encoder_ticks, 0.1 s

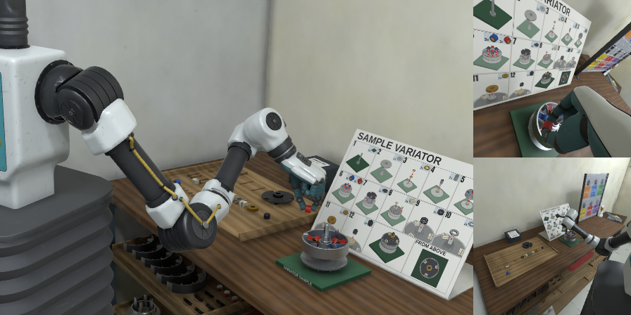R joints 19 26 104 -11 -105 64, 450 -464 141, 5 -3 -100, 30 -95 5, 3, tips 16 33 124, 16 57 125, 7 45 62, -10 43 56, -22 42 51. Torso joints 398. Base. Camera -938 -1050 761, 82 47 -32, 51 -86 4
2261,2347,3227,1919,854,2778,3,16,33,124,16,57,125,7,45,62,-10,43,56,-22,42,51,398,0,0,2048

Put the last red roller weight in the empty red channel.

2194,2503,3270,2089,812,2884,0,17,45,120,18,46,122,7,45,62,-10,43,56,-22,42,51,398,0,0,2048
